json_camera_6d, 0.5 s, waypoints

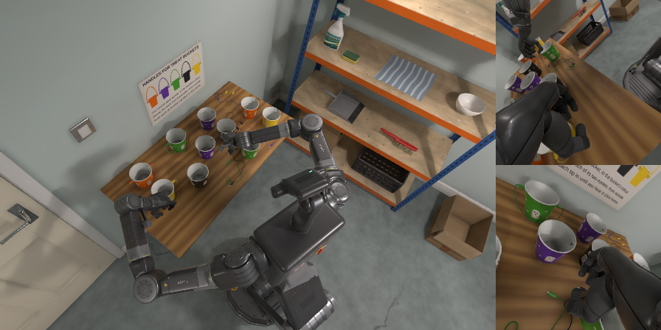R -104 -82 1456, -11 54 84, -49 -76 42, 12, tips 18 28 106, 18 66 108, 6 44 74, -10 40 66, -22 39 59. L -359 208 1231, -3 55 83, -77 51 -37, 12, tips 17 -28 107, 18 -66 107, 6 -43 74, -10 -40 66, -21 -38 59. Base. Camera 2143, 7 -52 -85
{"right": {"position": [-0.104, -0.082, 1.456], "rotation": [-0.863, 0.367, -0.347, -0.493, -0.761, 0.422], "gripper": 0.012, "thumb": [0.018, 0.028, 0.106], "index": [0.018, 0.066, 0.108], "middle": [0.006, 0.044, 0.074], "ring": [-0.010, 0.040, 0.066], "little": [-0.022, 0.039, 0.059]}, "left": {"position": [-0.359, 0.208, 1.231], "rotation": [0.632, 0.655, -0.415, -0.775, 0.515, -0.367], "gripper": 0.012, "thumb": [0.017, -0.028, 0.107], "index": [0.018, -0.066, 0.107], "middle": [0.006, -0.043, 0.074], "ring": [-0.010, -0.040, 0.066], "little": [-0.021, -0.038, 0.059]}, "base": [0.000, 0.000, 0.000]}

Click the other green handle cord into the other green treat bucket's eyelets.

{"right": {"position": [-0.113, -0.013, 1.576], "rotation": [-0.868, 0.361, -0.341, -0.485, -0.764, 0.426], "gripper": 0.012, "thumb": [0.018, 0.028, 0.106], "index": [0.018, 0.066, 0.108], "middle": [0.006, 0.043, 0.074], "ring": [-0.010, 0.040, 0.065], "little": [-0.021, 0.038, 0.059]}, "left": {"position": [-0.359, 0.208, 1.230], "rotation": [0.632, 0.655, -0.414, -0.774, 0.515, -0.368], "gripper": 0.012, "thumb": [0.017, -0.028, 0.107], "index": [0.018, -0.066, 0.107], "middle": [0.006, -0.043, 0.075], "ring": [-0.010, -0.040, 0.065], "little": [-0.021, -0.039, 0.059]}, "base": [0.000, 0.000, 0.000]}
